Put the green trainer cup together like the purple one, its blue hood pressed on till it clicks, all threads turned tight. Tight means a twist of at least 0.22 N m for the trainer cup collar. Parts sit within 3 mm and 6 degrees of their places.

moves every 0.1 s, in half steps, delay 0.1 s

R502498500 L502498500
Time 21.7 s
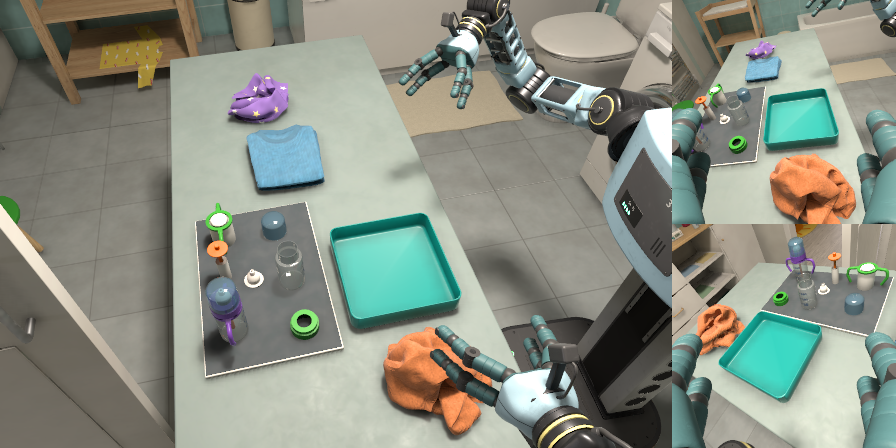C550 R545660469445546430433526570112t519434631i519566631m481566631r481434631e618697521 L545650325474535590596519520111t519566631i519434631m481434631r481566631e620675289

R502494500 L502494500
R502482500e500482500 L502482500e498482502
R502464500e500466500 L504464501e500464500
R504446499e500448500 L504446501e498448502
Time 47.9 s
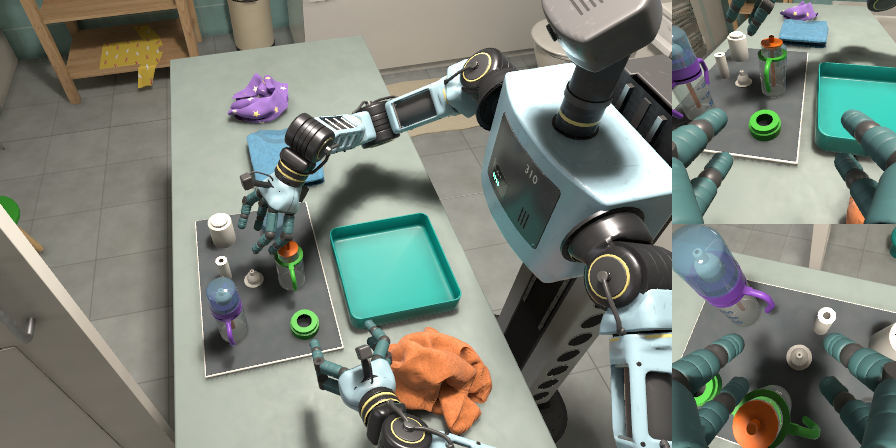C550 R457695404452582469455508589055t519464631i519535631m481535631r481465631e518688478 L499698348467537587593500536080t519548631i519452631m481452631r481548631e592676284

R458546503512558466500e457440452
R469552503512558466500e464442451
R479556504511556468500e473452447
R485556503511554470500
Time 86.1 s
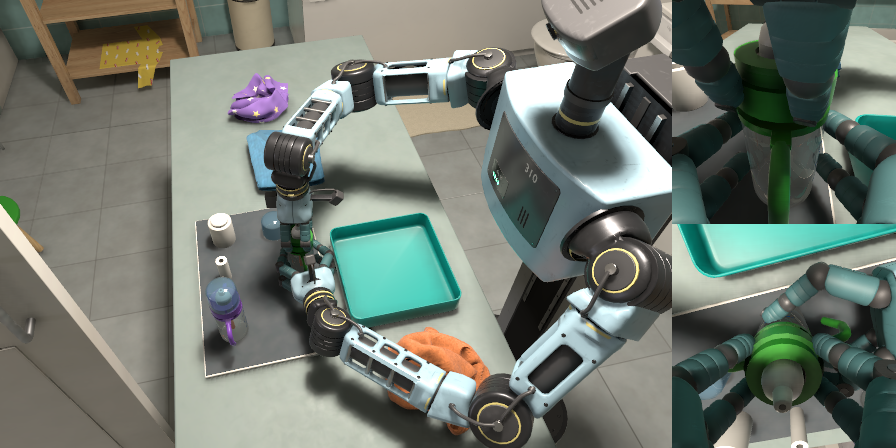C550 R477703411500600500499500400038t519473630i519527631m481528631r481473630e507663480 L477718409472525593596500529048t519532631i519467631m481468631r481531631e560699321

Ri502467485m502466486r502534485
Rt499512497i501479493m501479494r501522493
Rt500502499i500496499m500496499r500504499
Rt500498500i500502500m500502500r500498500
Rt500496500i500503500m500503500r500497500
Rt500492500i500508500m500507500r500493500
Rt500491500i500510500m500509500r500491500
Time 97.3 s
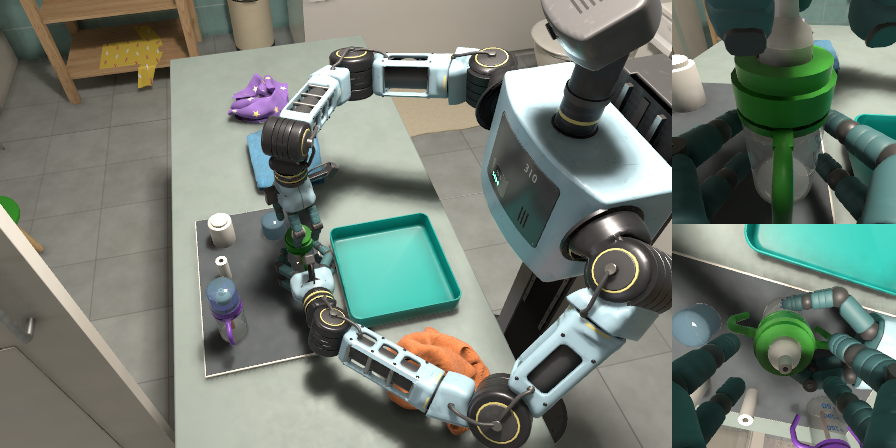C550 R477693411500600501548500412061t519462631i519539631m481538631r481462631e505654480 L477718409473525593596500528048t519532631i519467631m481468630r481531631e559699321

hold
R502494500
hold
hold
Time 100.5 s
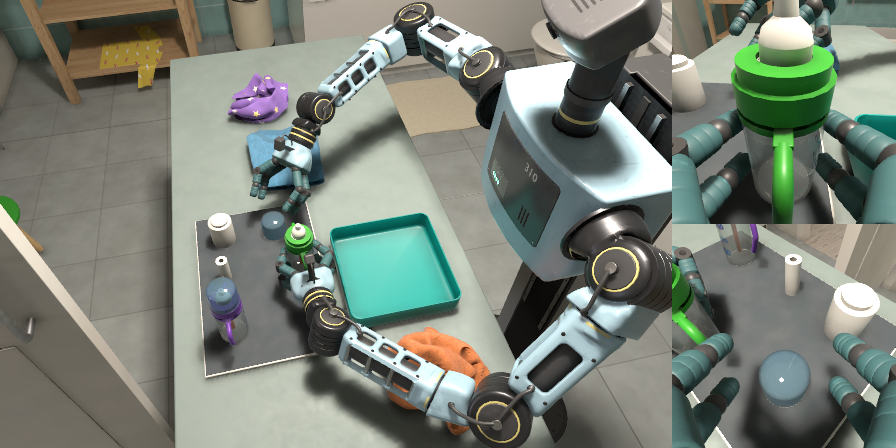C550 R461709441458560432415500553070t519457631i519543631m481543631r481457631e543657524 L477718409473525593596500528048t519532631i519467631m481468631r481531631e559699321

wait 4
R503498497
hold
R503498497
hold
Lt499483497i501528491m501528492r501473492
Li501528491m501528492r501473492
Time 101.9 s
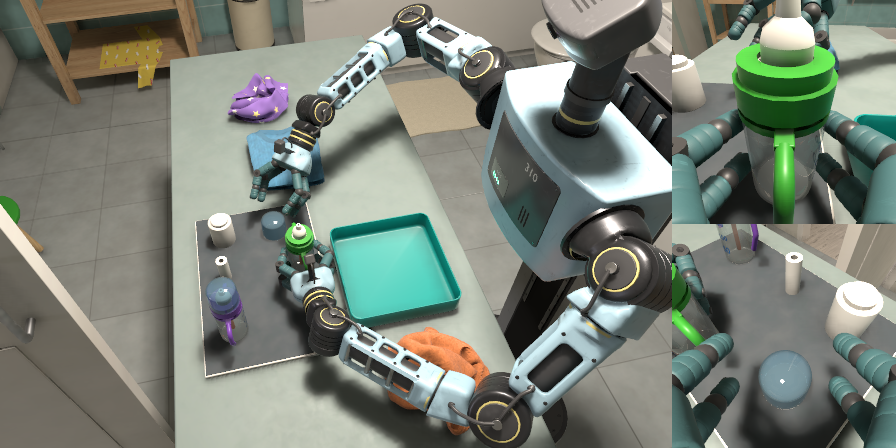C550 R461712440458560432415500553070t519457631i519543631m481543631r481457631e542658523 L477718409473525593596500528048t518532631i519467631m481468630r481531631e559699321

R493542484
R493538484
R495534487
R497532487
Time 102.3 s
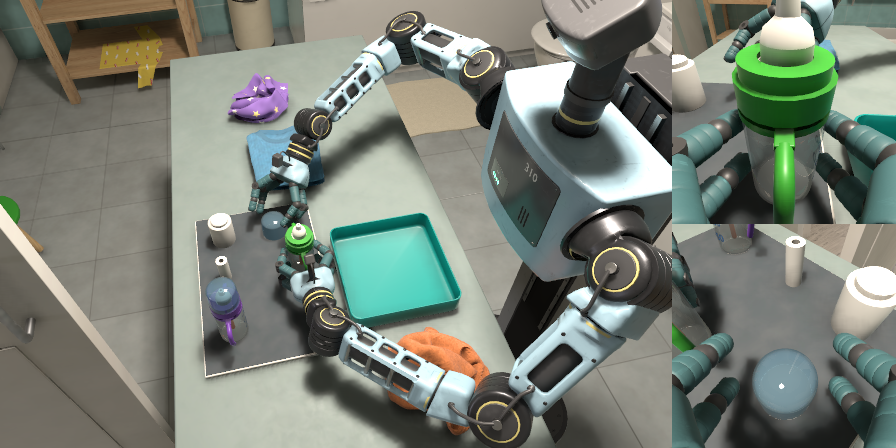C550 R459719437458560432415500553070t519457631i519543631m481543631r481457631e539661521 L477718409473525593596500528048t518532631i519467631m481468631r481531631e559699321

R498524491
R499514494
hold
hold
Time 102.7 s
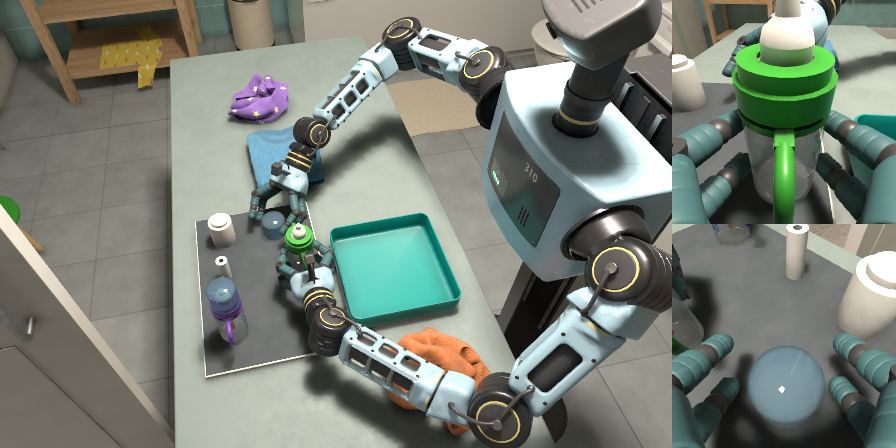C550 R459723436458560432415500553070t519457631i519543631m481543631r481457631e537663520 L477718409473525593596500528048t518532631i519467631m481468631r481531631e559699321

hold
Rt500506500i500494500m500494500r500507500
Rt500512500i500488500m500488500r500513500
Rt500504500i500497500m500497500r500503500
Rt500504500i500493500m500493500r500507500
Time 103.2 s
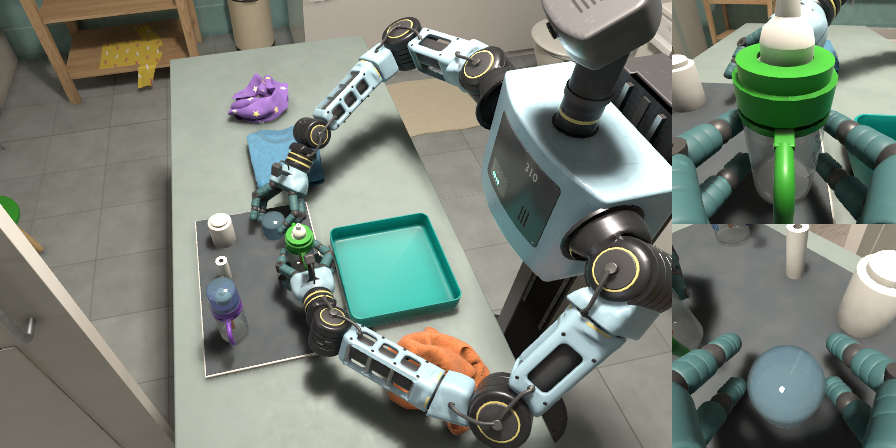C550 R459723436458560432415500553054t519465631i519535631m481536631r481464631e537663520 L477718409473525593596500528048t518532631i519467631m481468631r481531631e559699321

Rt500507499i500487499m500487499r500512499
Rt500512498i500481497m500481497r500519497
hold
Rt500498501i500506501m500497500r500503500
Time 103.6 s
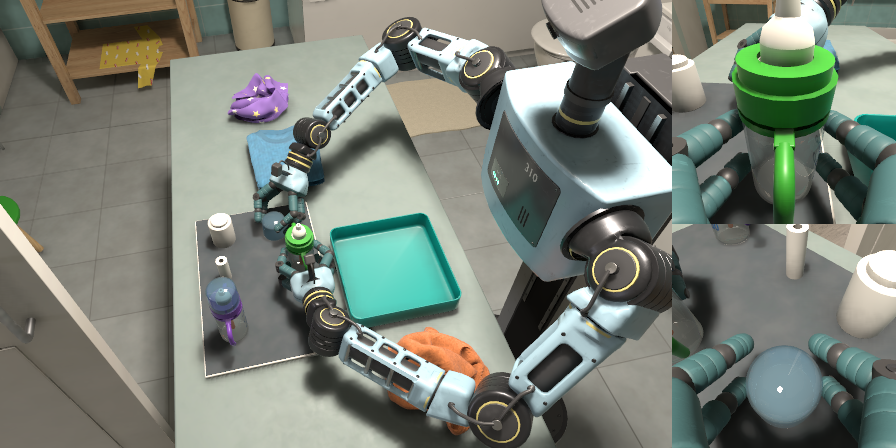C550 R459723436458560432415500553033t519473630i519522629m481533631r481467631e537663520 L477718409473525593596500528048t518532631i519467631m481468631r481531631e559699321

R502494498m500497500r500503500
R502478498i500510502m500496500r500504500
R502458498m500495500r500505500
R500432498500496500500m500494499r500506499
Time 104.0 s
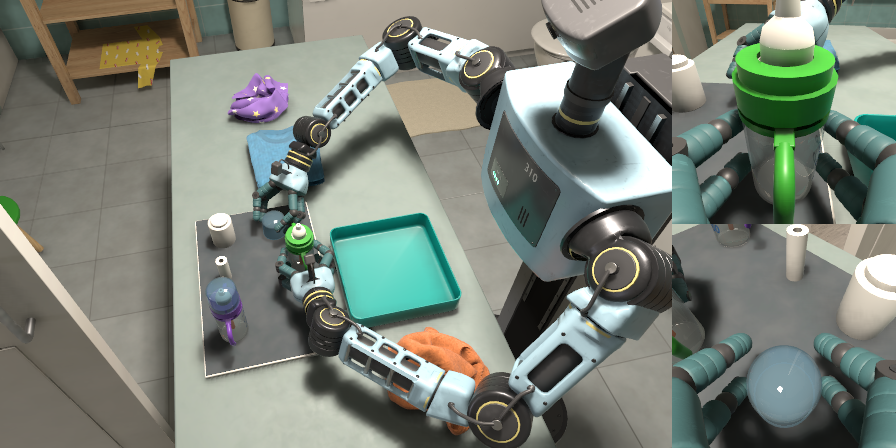C550 R459720436458560432415500553044t519470631i519530631m481534631r481466631e538662520 L477718409473525593596500528048t518532631i519467631m481468631r481531631e559699321

R500412498500490500500m500493499r500507499
R502394492500484500500
R504384482500480500500m500492499r500508499
R507388457500476500500r500509499
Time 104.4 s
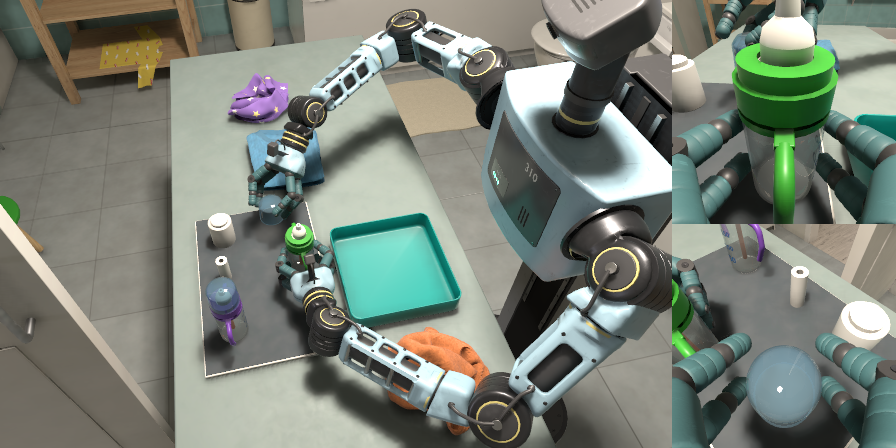C550 R459706436462560430412500548044t519470631i519530631m481534631r481466631e539659521 L477718409473525593596500528048t518532631i519467631m481468631r481531631e559699321

R511398429500474500500m500491499
R514416405500474500500r500510499
R517430391500474500500m500490499e435506451
R520444388500476500500m500489499r500511499
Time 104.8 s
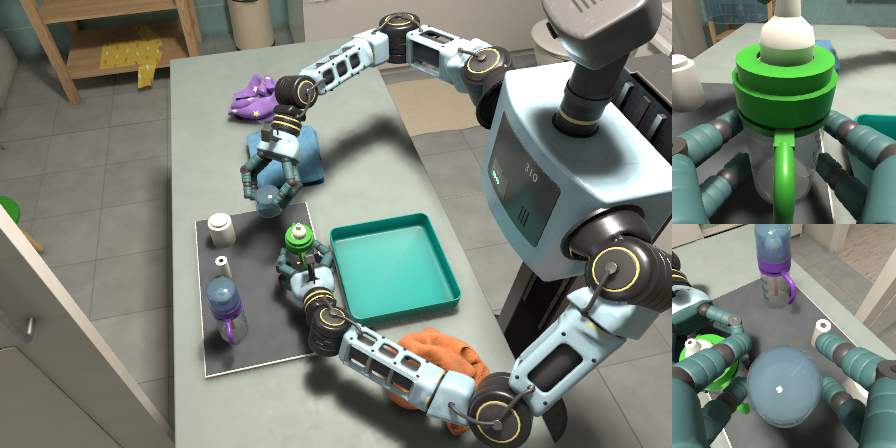C550 R461688421474561425405500532044t519470631i519530631m481534631r481467631e530659516 L477718409473525593596500528048t518532631i519467631m481468631r481531631e559699321

R520454390500478502500m500489498r500511498
R518466408498484502500m500489498r500512498
R513474431498488500500m500488498
R509484459m500488498
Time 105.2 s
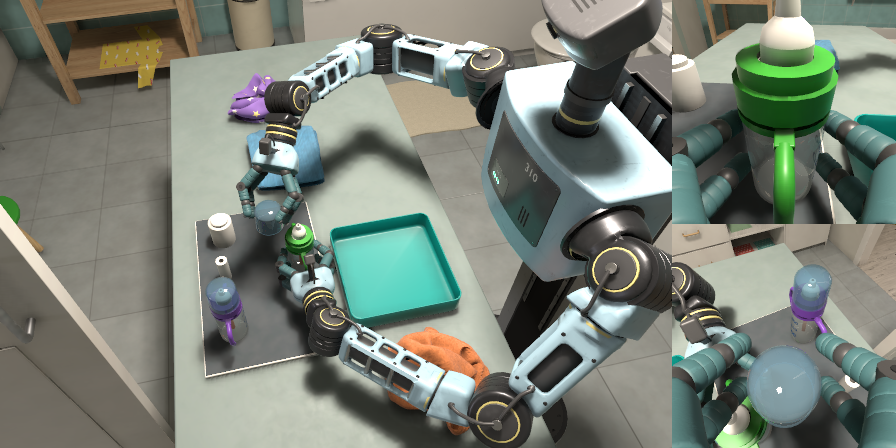C550 R464682405483560422402500522044t519470631i519530631m481533631r481467632e521660507 L477718409473525593596500528048t518532631i519467631m481468631r481531631e559699321

R506492481500496500500r500513498
Rm500487498
Rr500514497
Rm500486497
Rr500515497
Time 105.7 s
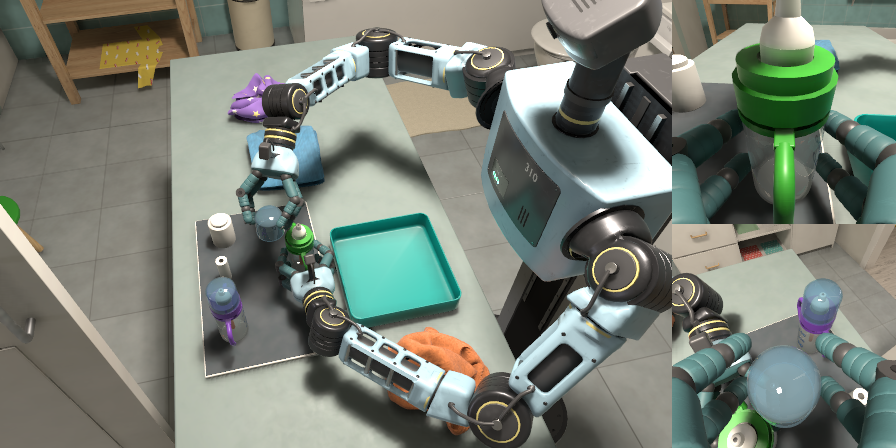C550 R464681402484560422402500520044t519470631i519530631m481532631r481468631e519660505 L477718409473525593596500528048t518532631i519467631m481468631r481531631e559699321

hold
Rm500485497r500515497
hold
Rr500516497
Rm500484497
Rr500517496
hold
Rm500483497
Rr500517496
R509500504r500518496
R522502511499500496500
R539506521498500491500m500482496
R557510529497500487500
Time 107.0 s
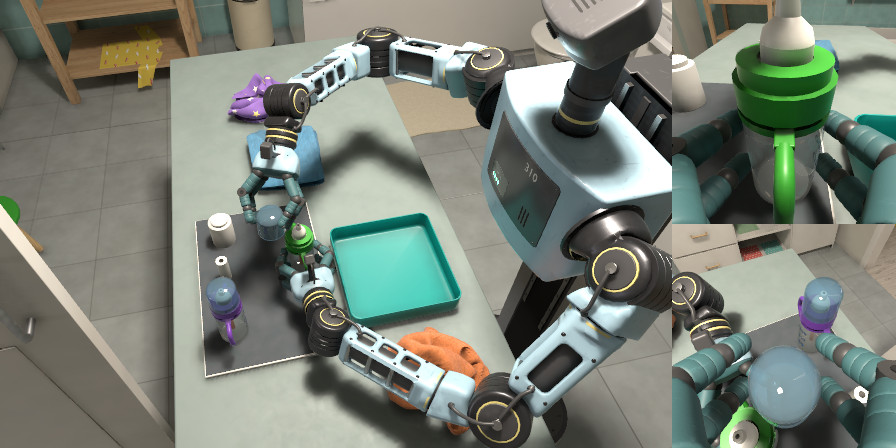C550 R466681403485560422402501520044t519470631i519530631m481532631r481468631e521660508 L477718409473525593596500528048t518532631i519467631m481468631r481531631e559699321

R557520531497500487500m500481496r500519496
R544532526497500485500
R523540517499498487500
R507542508498498489500m500481496
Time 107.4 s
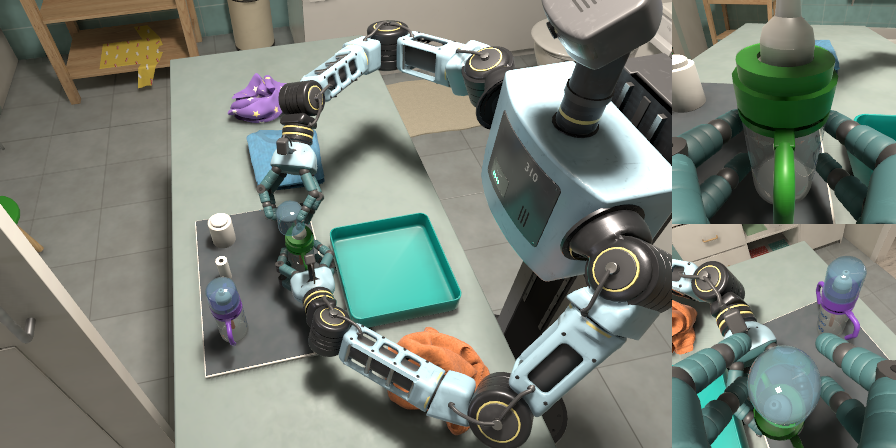C550 R474685408489559420403509520044t519470631i519530631m481532631r481468631e527660513 L477718409473525593596500528048t518532631i519467631m481468631r481531631e559699321

R497536503m500480496r500520495
R498526500499500496500
R500516500r500521495
R504510499m500478495
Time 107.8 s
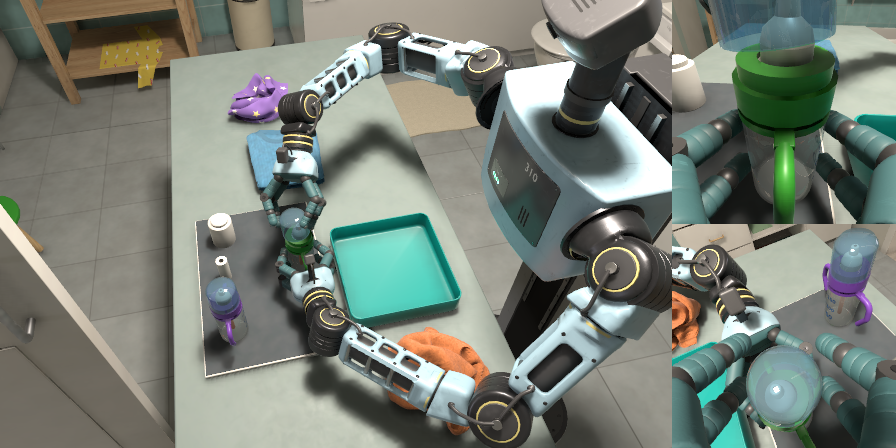C550 R474691409492559420403513520044t519470631i519530631m481533631r481467631e527662513 L477718409473525593596500528048t518532631i519467631m481468631r481531631e559699321

R507504497r500522495
R509502498502500502500m500477495
R511500496502500509500r500523494
R511502496504500517500m500476494r500524494
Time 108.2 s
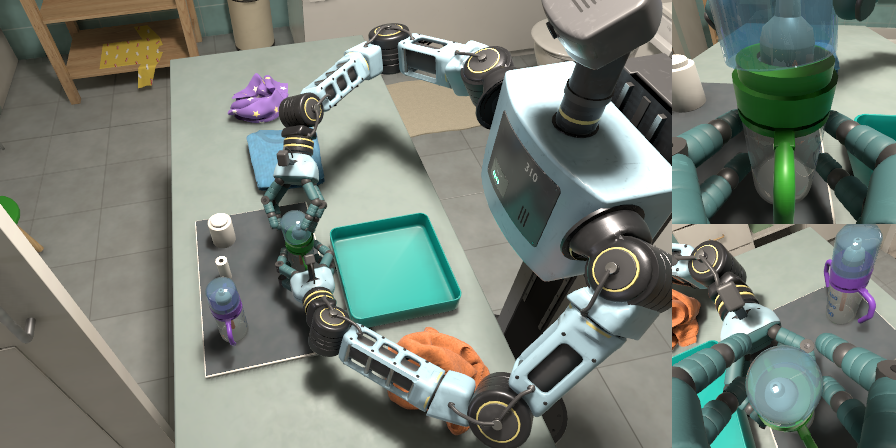C550 R475692409492559420403513520044t519470631i519530631m481533632r481467631e528662513 L477718409473525593596500528048t518532631i519467631m481468631r481531631e559699321

R511504498504500519500
R509506498504500519500m500475494r500525494
R506504499503500513500
R502502498m500474493r500526493
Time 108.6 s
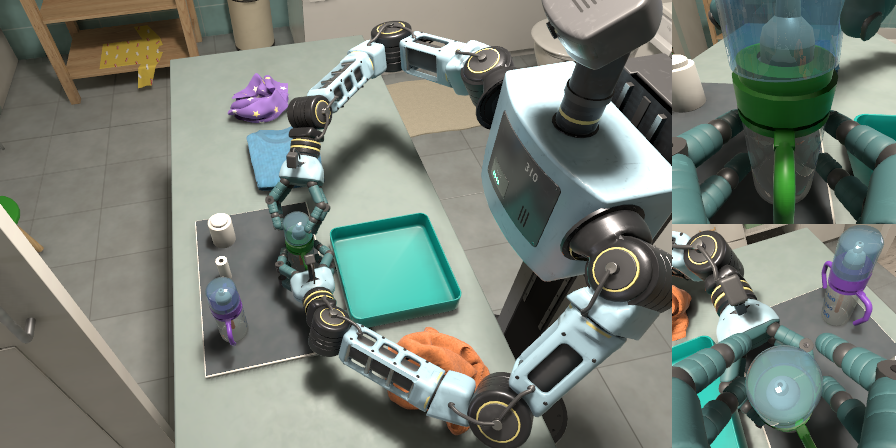C550 R476693409485560421402502520044t519470631i519530631m481533632r481467631e529661515 L477718409473525593596500528048t518532631i519467631m481468631r481531631e559699321

hold
R502500498500500502500
Rm500473492r500527493
hold
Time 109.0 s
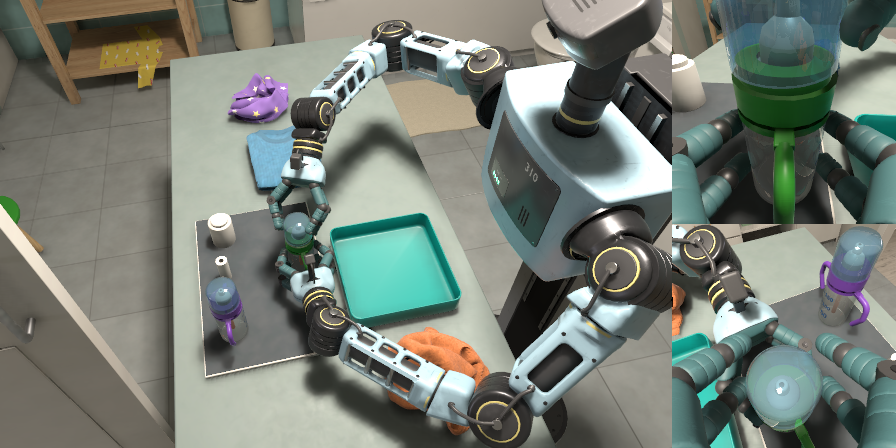C550 R476693409484560422402500520044t519470631i519530631m481533632r481467631e529661515 L477718409473525593596500528048t518532631i519467631m481468631r481531631e559699321

Rm500472492r500528492
R500500498t500512500i500488500m500492499r500508499
Rm500498499r500502499
Rt500503500i500498500m500497500
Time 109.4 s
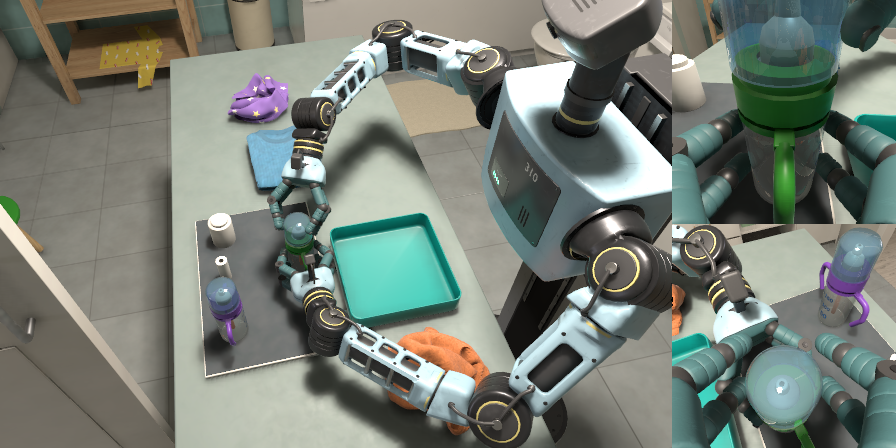C550 R476693409484560422402500520033t519476631i519525631m481534631r481466631e529661515 L477718409473525593596500528048t518532631i519467631m481468631r481531631e559699321

Rt500499498i500497498m500489498r500512498
Rt500505497i500488495m500478496r500523496
Rt500514494i500477490m500468490r500533491
Ri500480491m500468490r500533490
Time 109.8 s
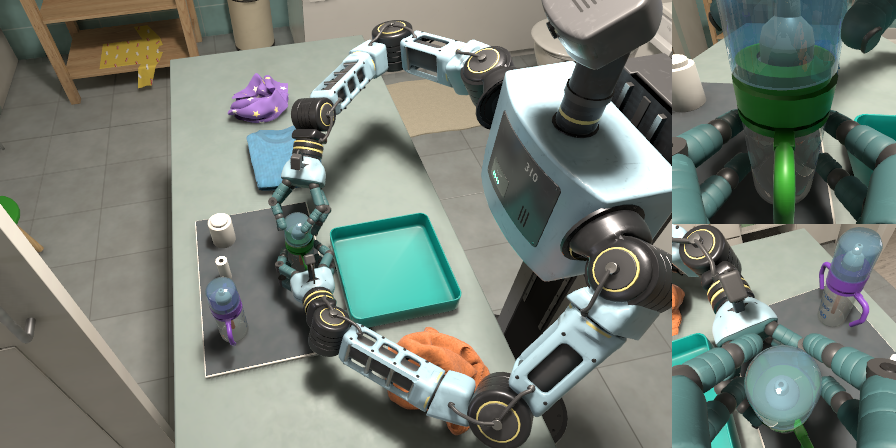C550 R476693409484560422402500520019t519481629i519516629m481533631r481466631e529661515 L477718409473525593596500528048t518532631i519467631m481468631r481531631e559699321

Ri500486494m500468489r500534489
R502502498t499504499i500492497m500469490r500533490
R502508498t499500500
R502514498
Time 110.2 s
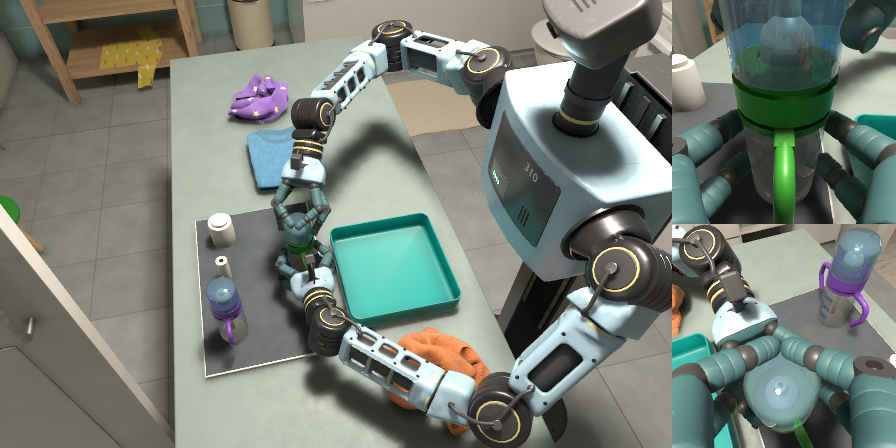C550 R476694409484560421402500520000t519490626i519505625m481532631r481466631e529661515 L477718409473525593596500528048t518532631i519467631m481468631r481531631e559699321

R502516498
R502520498t500499501i500499499m500472491r500531491
R500526498t500500501i500496498m500469490r500533490
R500528498
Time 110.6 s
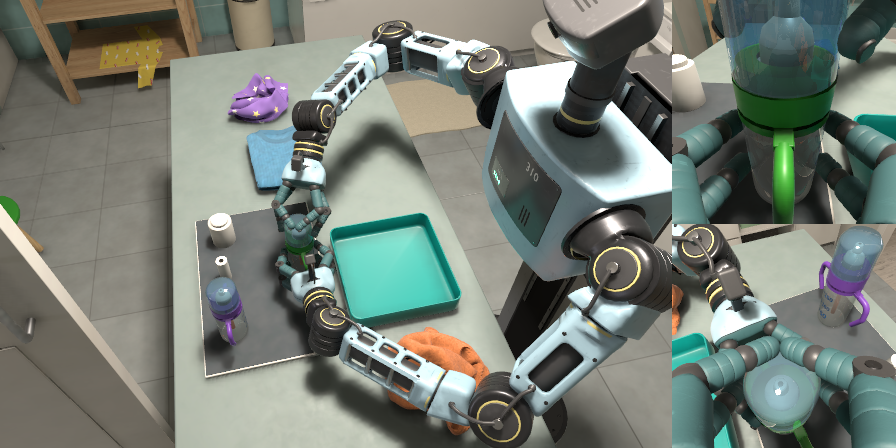C550 R476694409483559421402499520000t519490625i519505624m481532631r481465631e530662515 L477718409473525593596500528048t518532631i519467631m481468631r481531631e559699321

hold
hold
R500516498
R502506498
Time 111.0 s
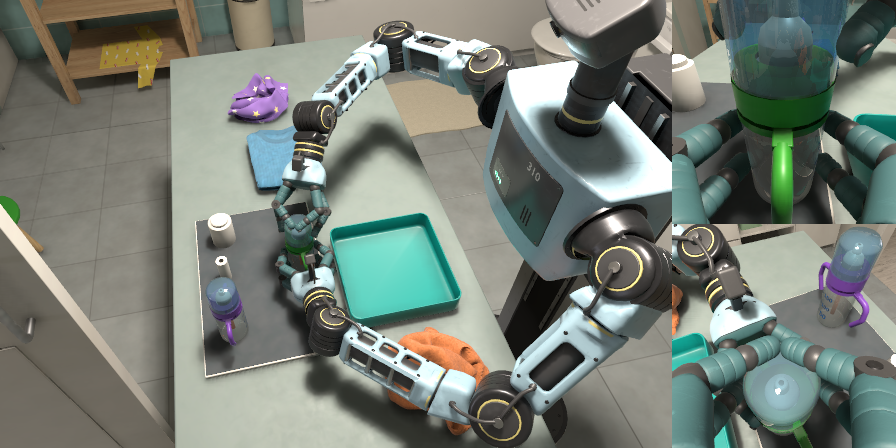C550 R476695409483558421402499520000t519490625i519505624m481531631r481465631e530662515 L477718409473525593596500528048t518532631i519467631m481468631r481530631e559699321

R502496498
R502488498
R502488498
hold
